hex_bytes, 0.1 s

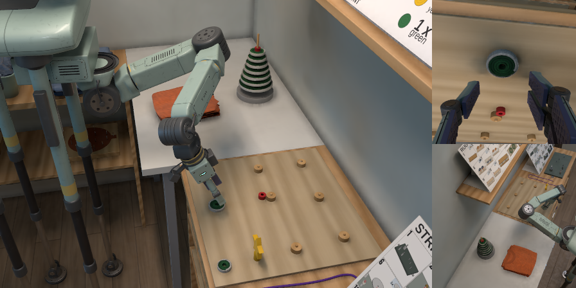R 1 861 931, 39 91 13, -30 -1 95, 62. Base. Camera 1728, 0 60 80, 100 0 0

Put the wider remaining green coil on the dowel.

8008008008008008007BE800800800
